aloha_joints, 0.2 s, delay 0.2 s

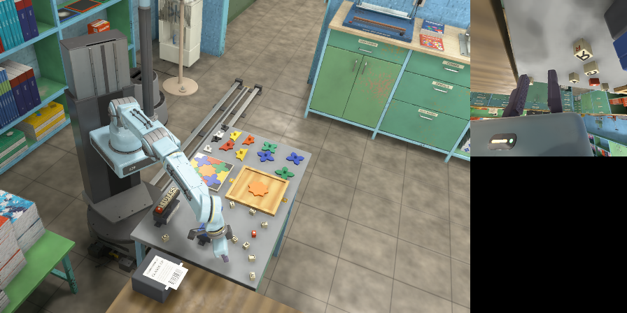R joints 11 68 15 32 -20 75 -84, 828 -56 47, 30 21 -93, -80 58 -13, 32. Torso joints 418. Base. Camera 1369 -629 1140, -53 54 -65, 64 76 11
[0.199, 1.194, 0.259, 0.566, -0.356, 1.311, -1.471, 0.44, 0.418, 0.000, 0.000, 0.000]

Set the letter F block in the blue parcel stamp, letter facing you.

[0.174, 1.150, 0.278, 0.674, -0.403, 1.087, -1.645, 0.44, 0.418, 0.000, 0.000, 0.000]
